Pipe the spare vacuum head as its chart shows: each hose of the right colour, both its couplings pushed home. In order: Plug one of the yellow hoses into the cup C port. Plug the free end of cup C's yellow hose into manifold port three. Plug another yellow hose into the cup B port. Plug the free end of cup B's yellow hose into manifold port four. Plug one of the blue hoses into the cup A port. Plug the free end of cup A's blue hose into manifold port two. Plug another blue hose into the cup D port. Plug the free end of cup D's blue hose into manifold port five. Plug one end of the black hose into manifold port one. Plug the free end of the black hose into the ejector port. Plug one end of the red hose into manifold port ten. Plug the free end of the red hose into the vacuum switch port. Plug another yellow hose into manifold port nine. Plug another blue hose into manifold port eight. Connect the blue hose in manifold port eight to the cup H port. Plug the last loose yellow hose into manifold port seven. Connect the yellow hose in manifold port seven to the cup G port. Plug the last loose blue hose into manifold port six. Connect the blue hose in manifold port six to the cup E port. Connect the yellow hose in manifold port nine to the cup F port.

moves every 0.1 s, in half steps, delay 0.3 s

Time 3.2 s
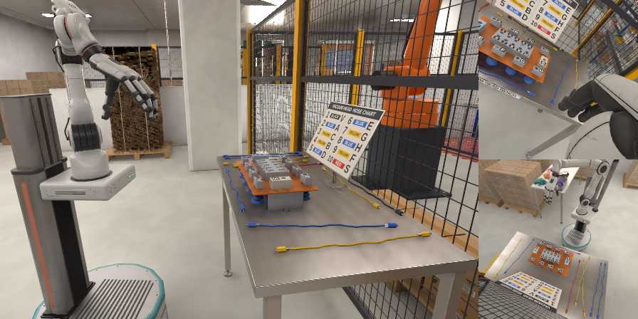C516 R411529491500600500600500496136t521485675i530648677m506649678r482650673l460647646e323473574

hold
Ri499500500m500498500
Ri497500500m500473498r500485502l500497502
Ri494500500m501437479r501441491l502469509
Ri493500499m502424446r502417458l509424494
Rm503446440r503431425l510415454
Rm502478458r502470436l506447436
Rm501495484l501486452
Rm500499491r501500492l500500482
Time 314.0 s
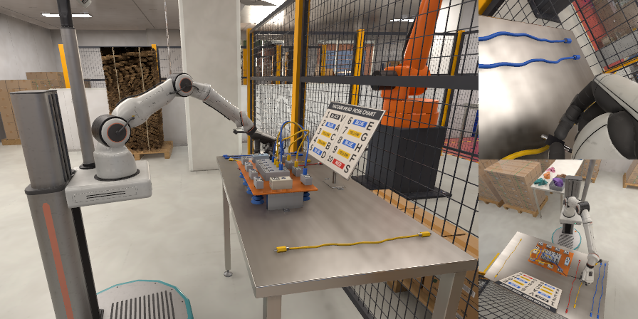C516 R538618646517595473584500554000t525551654i527578656m509564591r486559581l469559574e435507578

R486416475481470486500
R485404456477466485500
R485398444475466485500
R485398435473468484500
R484402433473470484500
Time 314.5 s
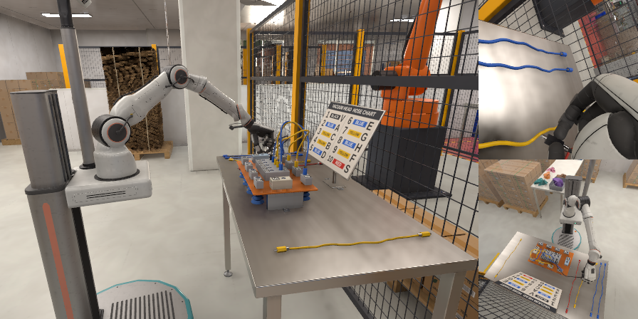C516 R537602642532589468572500569000t525551654i527578657m509564589r485561580l469559573e428492572

R483406429473474484500
R483406422471476484500
R481410420471478484500
R481420422473484484500
R480434424475492485500
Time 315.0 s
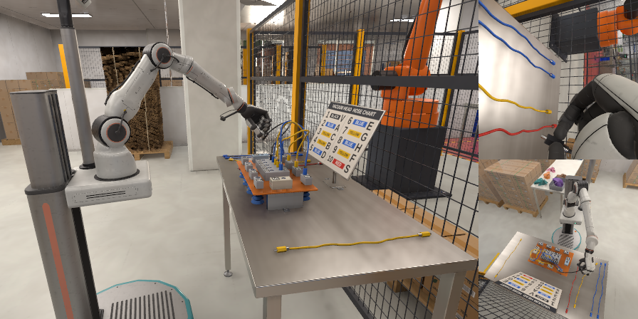C516 R534574625557573462548508587000t525551654i527578657m509564589r485561580l469559573e414473556

R480458432485500487500
R481486443494510492500
R482514453504520495500
R482534460512526495500
R485542467516526496500
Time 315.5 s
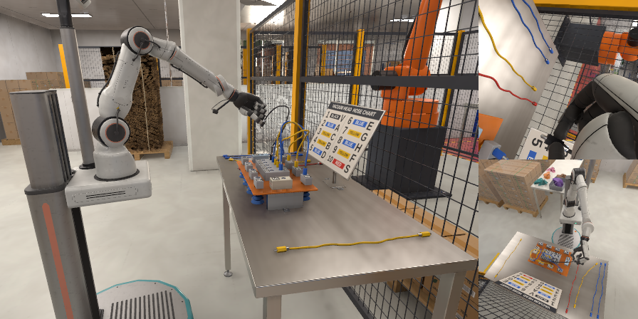C516 R530556606571556457541518590000t525551654i527578657m509564589r485561580l469559573e402465544

R485546471518526497500
R486542475518522497500
R488532482514516496500
R493518490507510498500
hold
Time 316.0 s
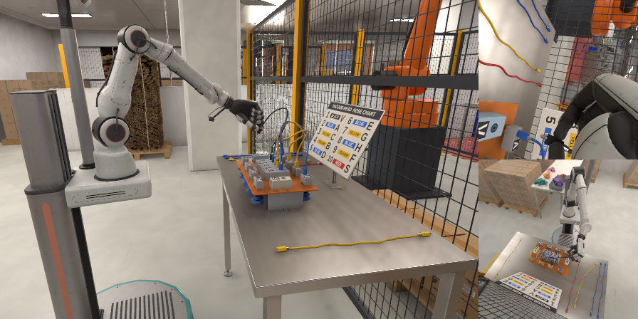C516 R525567596562560449561505579000t525551654i527578657m509564589r485561580l469559573e402465545

hold
hold
hold
R499498496499494496500
R499500496496488491500
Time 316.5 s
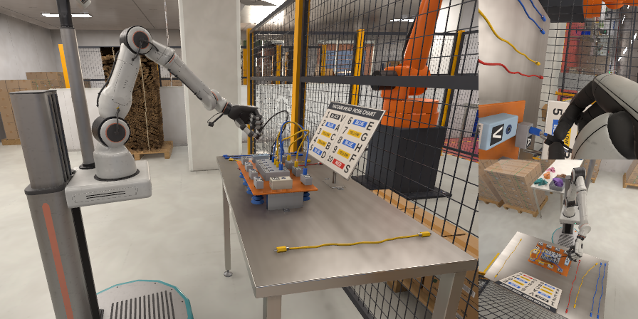C516 R524570594560562448565500576000t525551654i527578657m509564589r485561580l469559573e403466546

R499502496495482488500
R499502496494476486500
R499502496492472485500
R499504496490470483500
R502506494491468481500
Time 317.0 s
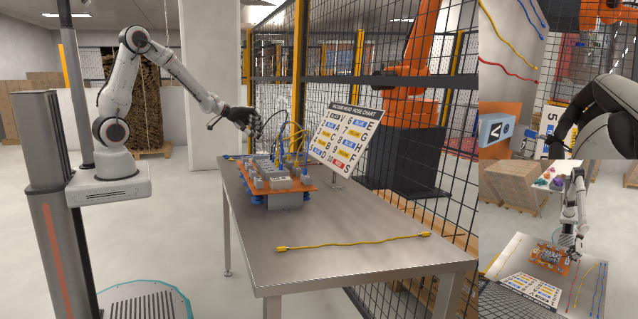C516 R525570594571554455555498584000t525551654i527578657m509564589r485561580l469559573e402465544

R504506495491466479500
R506508493490462478500
R506510493490460476500
R506514493490462478500
R507516496491468481500t503523487r500501499
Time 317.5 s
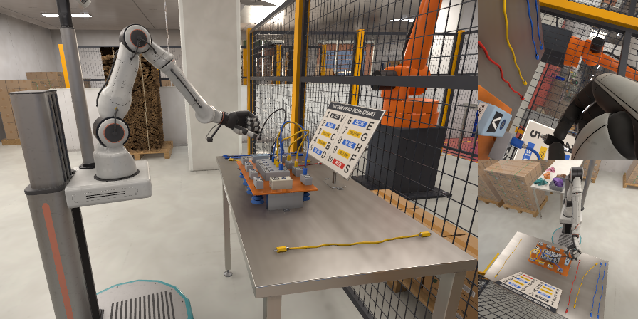C516 R527571595588538473530499596000t525551654i527578657m509564589r485561580l469559573e404465542

R509522496495478488500
R507526498498488493500
R504516499
hold
hold
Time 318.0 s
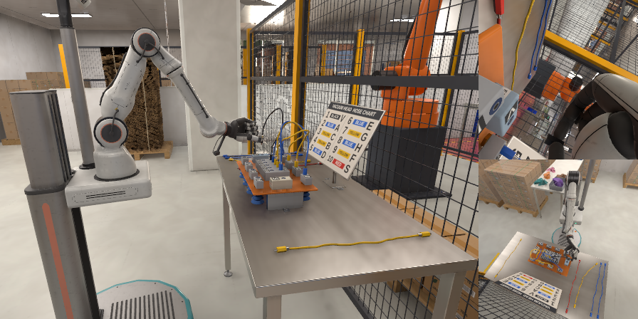C516 R529576596598522498501504600000t525551654i527578657m509564589r486561580l469559573e415469541

hold
R497510497
R497524497
R499532498
R498530499
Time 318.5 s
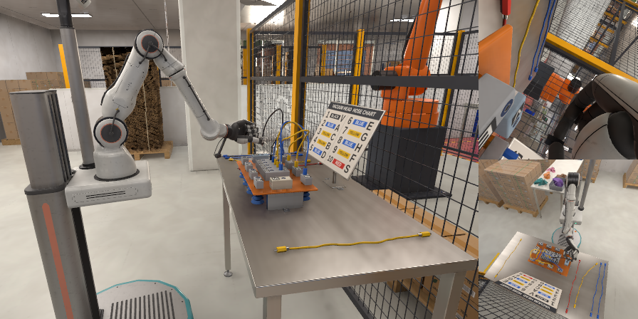C516 R529577596598521498501504600000t525551654i527578657m509564589r486561580l469559573e417470542

R499528498
R499518498
R499512498
R498508499
R498506499
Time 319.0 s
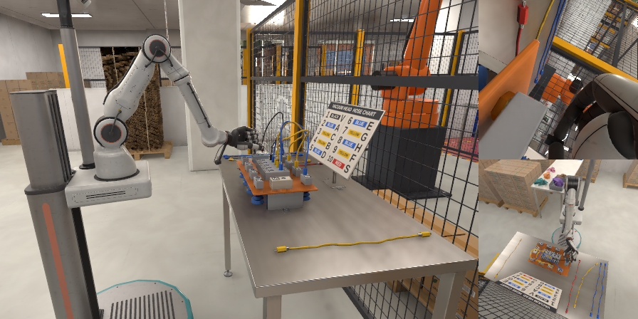C516 R529585596598521498501504600000t525551654i527578657m509564589r486561580l469559573e422474544

R497504497
R493502496
R491502495
R493506496
R495508496
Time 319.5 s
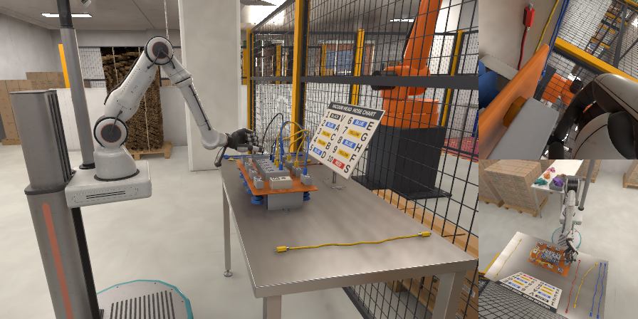C516 R529587596598521498501504600000t525551655i527578657m509564589r486561580l469559573e424475545

R495510495
R495510495
hold
hold
R499498498
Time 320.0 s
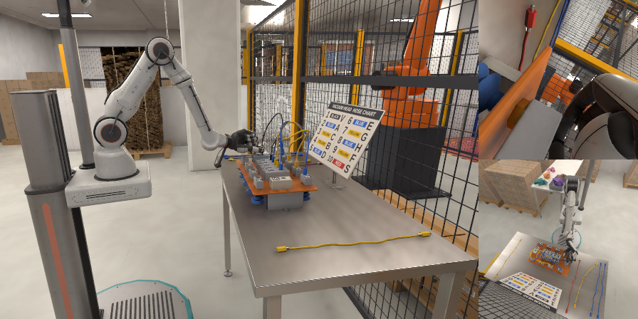C516 R529587596598520498501504600000t525551655i527579657m509564589r486561580l469559573e425476545

R501490498
R502482501
R504478501
R502484501
hold
hold
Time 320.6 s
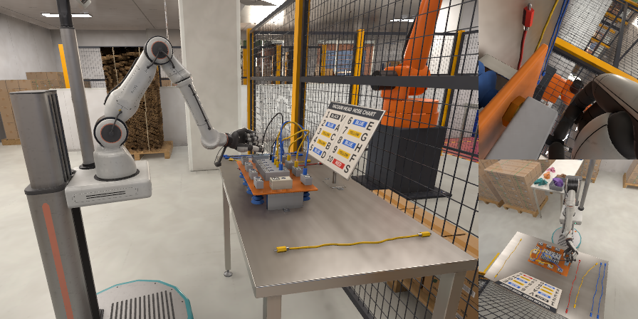C516 R530585597598521498501504600000t525551655i527578657m509564589r486561580l469559573e423474544

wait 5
R498506499
R500514500
R500514500
R499506498
R493502496
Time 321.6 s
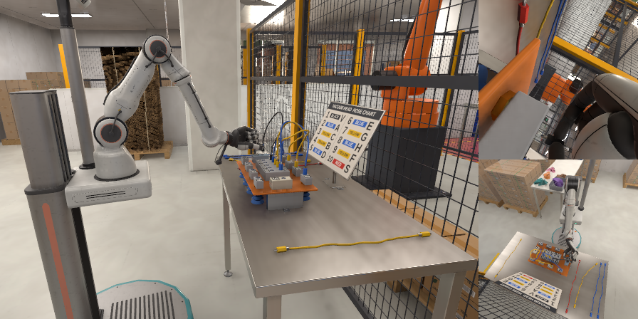C516 R530585597598521498501504600000t525551655i527578657m509564589r486561580l469559573e423474544

R491502493
R495504496
R499506498
R500508500
R501508498
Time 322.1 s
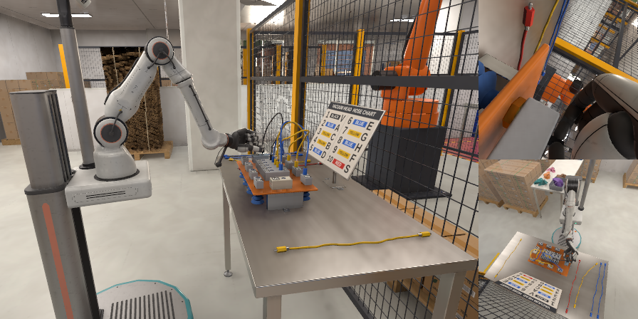C516 R530587596598521498501504600000t525551655i527578657m509564589r486561580l469559573e425475545

R499508498
hold
hold
hold
R499508498
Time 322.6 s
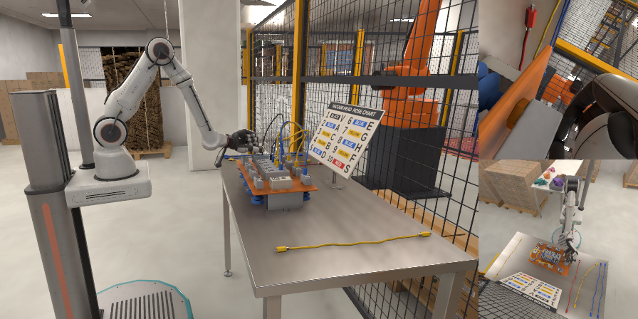C516 R530588597598521498501504600000t525551654i527578657m509564589r486561580l469559573e425476545

R499510498
hold
hold
R497506495
R498506493
R496508493
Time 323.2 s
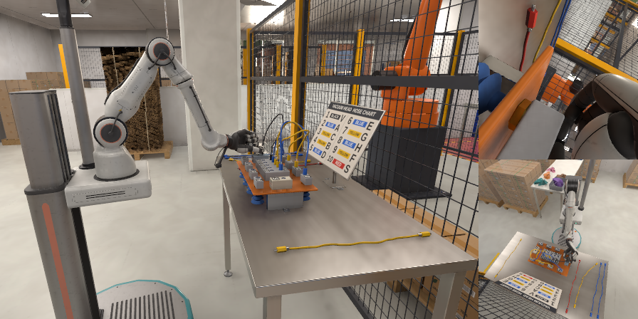C516 R530588597598521498501504600000t525551654i527579657m509564589r486561580l469559573e425476545

R494512492
R498516493
R502520494
R500522494
R494522492t504522488i504478486
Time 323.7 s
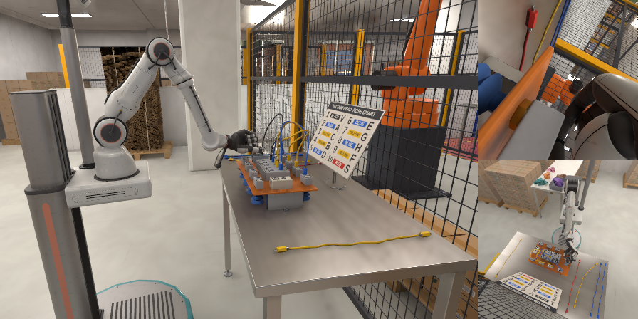C516 R529588596598520499501504600000t524552654i527579657m509564589r486561580l469559573e426476545

R496520493
R500514494
hold
hold
hold
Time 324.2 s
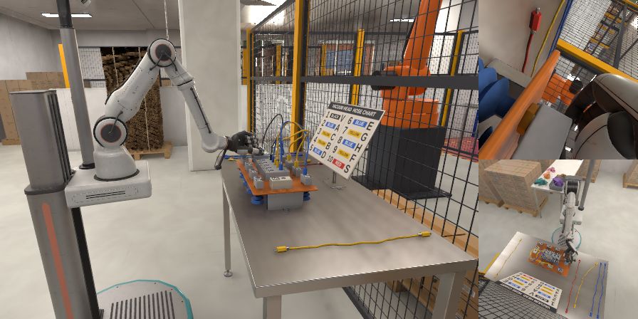C516 R529590596598521498501504600000t522552654i526579657m509564589r486561580l469559573e427477546

hold
R497502495
R497492497
R497490497
hold
hold
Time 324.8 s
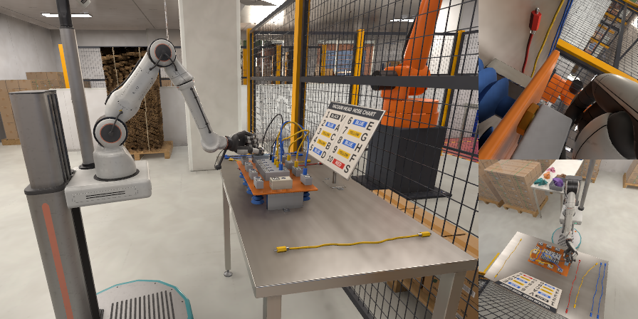C516 R529590596598522498501504600000t523552654i526579657m509564589r486561580l469559573e426476546

R499500496
R502506494
R502510494
R502512494
R500512494
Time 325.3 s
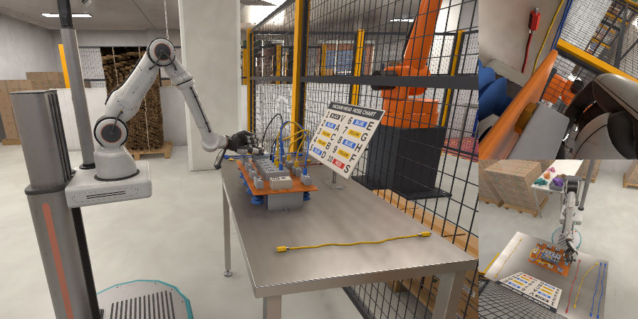C516 R529589596598521498501504600000t524552655i526579657m509564589r486561580l469559573e426477546

R498512493
hold
R500512494
hold
hold
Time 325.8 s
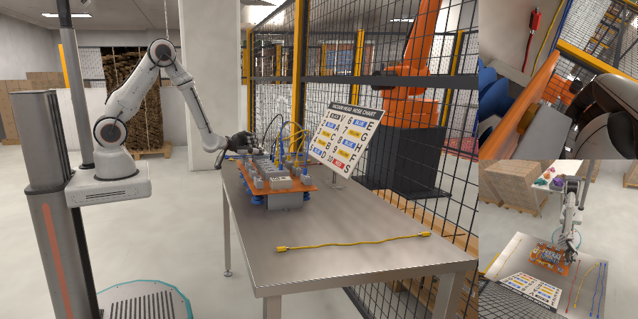C516 R529590596598521498501504600000t523552654i526579657m509564589r486561580l469559573e427477546

R497504495t502511494i502488493
R497496497t500500499i500499500
Rt500499500i500501500
Rt500498500i500502500
R499496498t500498500i500502500
R497496497t500497500i500503500
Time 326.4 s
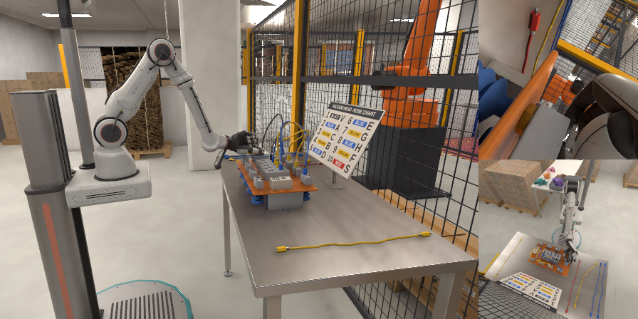C516 R529590596598522498501504600000t523550654i526580658m509564589r486561580l469559573e426477546

R486496498t501492500i499510499m500499506r500497504l501498503
R473494499t500490501i498512499m500499508r500498504l501497505
R463488500t501493500m500500508r500497509l501497508
R462484502501498502500m500500508r500500506l500499505
R470480502507494512500m500499507r500499503
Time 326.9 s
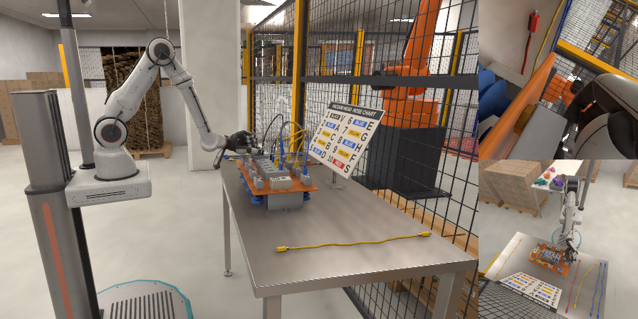C516 R527589596598521498501504600012t524543655i525590657m509563595r486559583l469557575e424475545

R479480502510490524500m500499506r500500503l501500502
R479482509512486537500m500500503l501500502
R476482518515484544500r500500503l501500502
R477486523512486547500i500499500r500500503l500500503
R478492527507488548500
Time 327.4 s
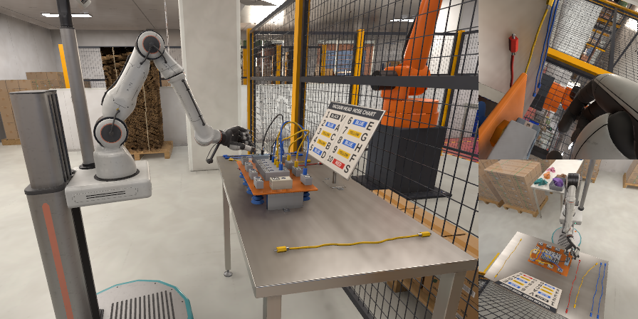C516 R518585598593537507494497600017t524539654i524594657m509562605r486558590l470556582e415469540

R481500530506492545500r500499502
R483506531504494543500l501500500
R485512531501496542500
R485516529499496539500
R488520528497498539500
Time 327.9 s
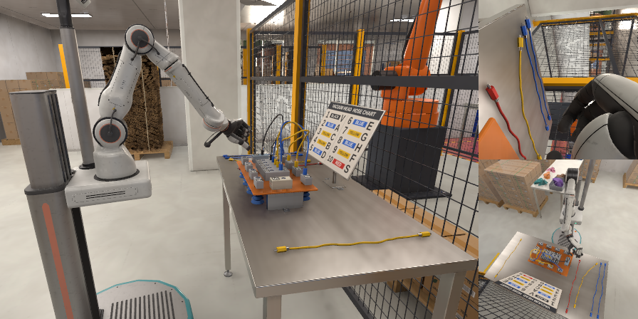C516 R511586607569570519488486598017t524540654i524593657m509562605r486557594l469556585e410466537

R490524526497500539500
R493528525495500538500
R495532524493502540500
R498532520491504539500
R497534518490504537500
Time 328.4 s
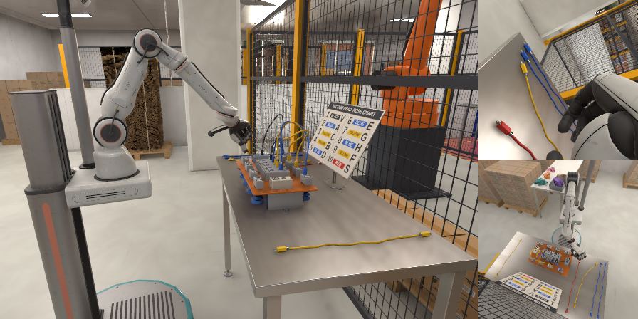C516 R507594615539591516492486599017t524540654i524593657m509562605r486557594l470556585e418471541

R499532512488504534500
R502530509487506532500
R502522507488506526500
R501514502491504516500
R498506499496504507500
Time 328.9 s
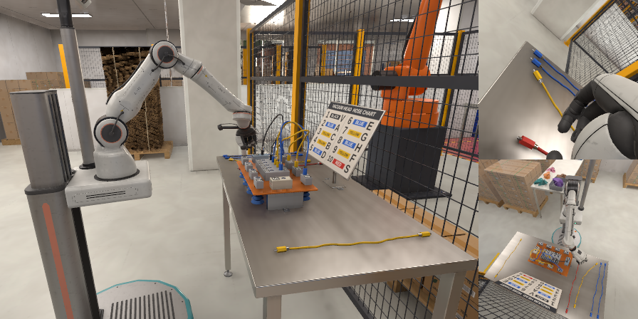C516 R505604619506600504499496600017t524540654i524593657m509562605r486557594l470556585e431481548

R498500499499502502500
hold
hold
R496516501
R490534506500502500500
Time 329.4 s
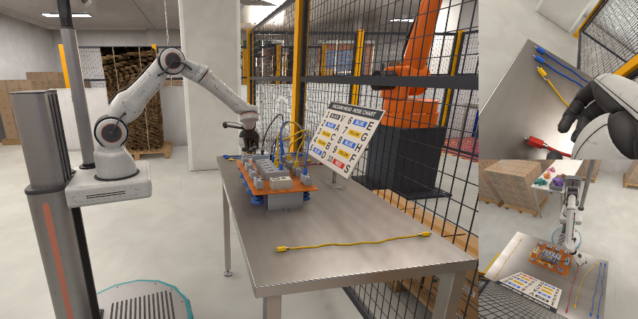C516 R505606620498600500501500600017t524540654i524593657m509562605r486557594l470556585e434484550

R487546509
R490546507502502499500
R492542506
R493538502
R496528501500500500500
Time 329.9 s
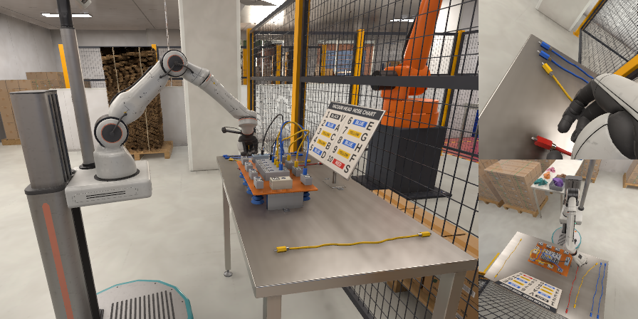C516 R503615621498600500503500600017t524540654i524593657m509562605r486557594l470556585e436487552

R498520499
R498510499
R499502498
Ri500501501
hold
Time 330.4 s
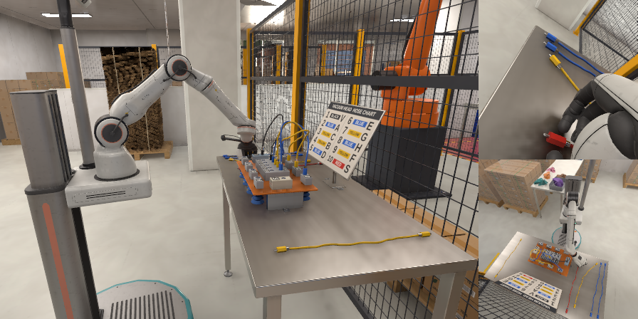C516 R502623622498600500503500600016t524540654i524592656m509562605r486557594l470556585e438491554

Rt500502500i500498501
Rt500505500i500496501
hold
Ri500496500
Rt500502500i500496500
Rt500502500i500496500
Rt500503500i500496501
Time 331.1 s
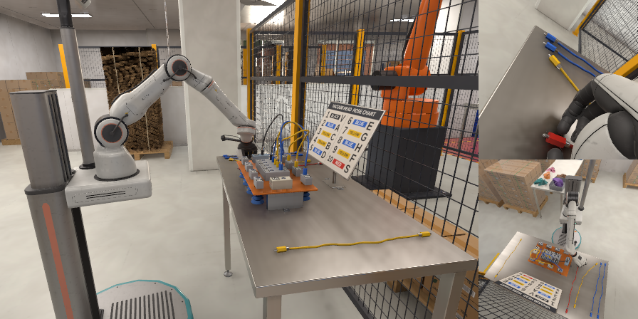C516 R503623622498600500503500600010t524544654i525589656m509562605r486557594l470556585e438491554

Rt500503500i500496501
Rt500503500i500496501
Rt500504500i500496501
Rt500499500i500500501
Rt500501499i500499499m500500499r500500498l500500499
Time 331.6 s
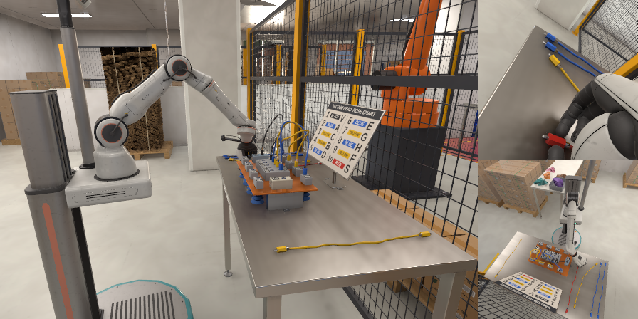C516 R503623622498600500503500600004t524547654i525584656m509562605r486557594l470556585e438491554

Rt501502498i501498498m500500496r500500496l500500496
Rt501504499i501496499m500499495r500500496
Rm500500495r500500496l501501496
Rt500503499i500497500m500500495r500501496l501501497
Rl500501497
Rr500502498
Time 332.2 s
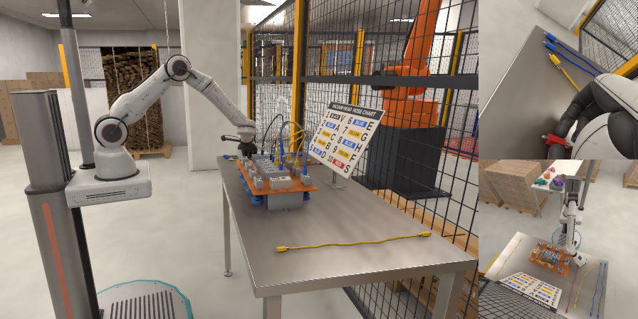C516 R503623622498600500503500600002t525549654i526582655m509562601r486557590l470556581e439491554

R497496497m500500501r500501500l500500501
R497490497m500500502r500500501
R499484498t500504499i500496499m500500503r500500502l501499502
R501478498
R500474500499500496500i501496498
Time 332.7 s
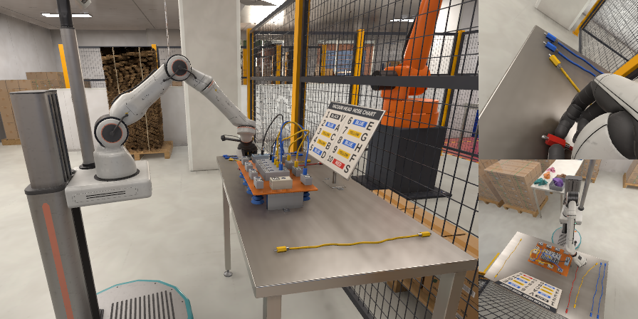C516 R502622622498600500503500600001t524549654i526581656m509562597r486558587l469557578e438490554

R501466502496498493500t501504499i501495498
R506448508494496486500t501505498i501494497
R515428513491496481500t501506498
R529410516491496474500i501493497m500500499r499500499
R542400520494494471500t500507497i501493496l500501499
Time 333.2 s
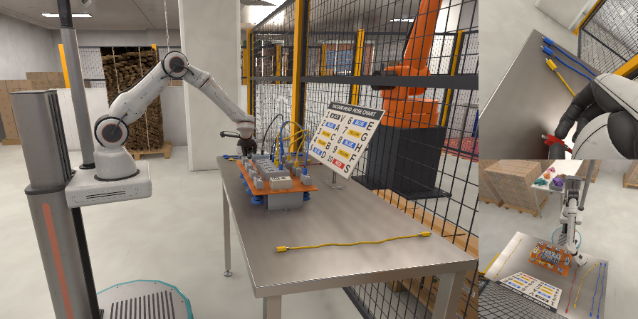C516 R503617622501600499502501600000t525551654i526580657m509562600r486558588l470556580e435487553

R557394520496494472500t501508497i502492496
R565396521497494474500
R570398518501496475500t501509496i502491495m500500499r500500499
R571400514503496476500
R571402512505496476500t500510496i501489494m500500498r500500499l501500499
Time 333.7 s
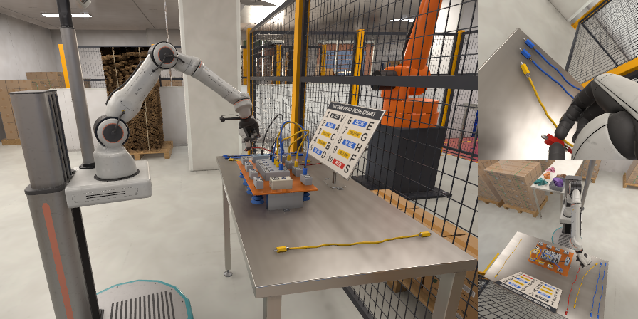C516 R516590628526596493498508600000t525551654i526580657m509562599r486558587l469557579e425478552

R573404513504496478500
R572404510506496479500t501511495i502488493r500501498
R570400510507496477500
R569396505509494476500t502512495i503487493m500501499l500500499
R564394502508492477500
